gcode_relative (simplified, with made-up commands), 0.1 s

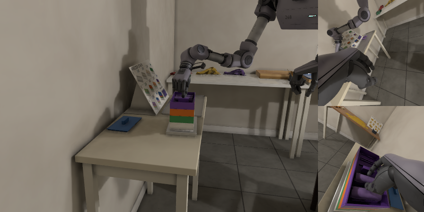R 600 -192 146, 6 9 -99, 79 60 10, 10, tips 15 30 124, 22 66 126, 5 45 65, -12 42 58, -28 39 52. L 292 210 221, 0 -4 -100, -8 100 -4, 21, tips 15 -29 124, 22 -65 125, 5 -65 125, -11 -40 66, -27 -37 60. Base. Camera 1248 827 455, -43 -86 -29, -89 45 0

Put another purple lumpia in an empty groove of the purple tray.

T1 G91 G1 X0.1 Y0.1 Z9.1 A0.0 B0.0 C0.0 S10.5
T2 G91 G1 X0.0 Y0.0 Z0.0 A0.0 B0.0 C0.0 S21.0
